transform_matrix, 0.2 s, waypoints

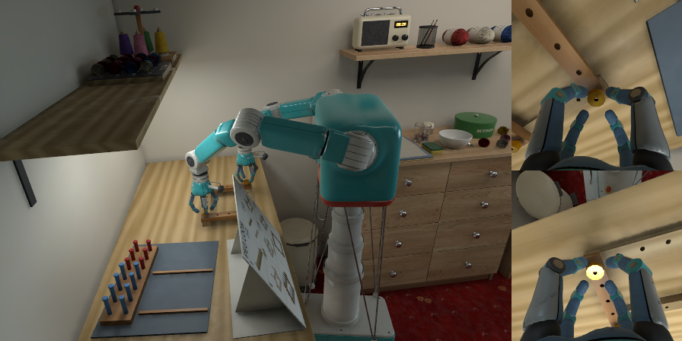R 424 -159 69, -2 1 -100, 77 64 -1, 40, tips 0 -27 123, 27 0 123, 0 26 123, -27 0 123. L 558 99 70, 0 0 -100, -37 93 0, 39, tips 0 26 123, 27 0 123, 0 -26 123, -27 0 124. Base. Camera 212 1231 792, 11 -89 -44, -99 -10 -5
right matrix: -0.643 0.766 -0.017 0.424 0.766 0.643 0.010 -0.159 0.018 -0.007 -1.000 0.069; gripper: 0.040; thumb: 0.000 -0.027 0.123; index: 0.027 0.000 0.123; middle: 0.000 0.026 0.123; ring: -0.027 0.000 0.123
left matrix: -0.928 -0.372 0.004 0.558 -0.372 0.928 -0.003 0.099 -0.002 -0.005 -1.000 0.070; gripper: 0.039; thumb: 0.000 0.026 0.123; index: 0.027 0.000 0.123; middle: 0.000 -0.026 0.123; ring: -0.027 0.000 0.124
base: 0.000 0.000 0.000

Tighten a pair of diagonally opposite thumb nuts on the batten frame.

right matrix: -0.642 0.767 -0.017 0.426 0.767 0.642 0.010 -0.161 0.018 -0.006 -1.000 0.059; index: 0.027 0.000 0.124; middle: 0.000 0.027 0.124; ring: -0.027 0.000 0.124
left matrix: -0.928 -0.372 0.004 0.557 -0.372 0.928 -0.003 0.098 -0.002 -0.004 -1.000 0.058; thumb: 0.000 0.026 0.122; index: 0.027 0.000 0.122
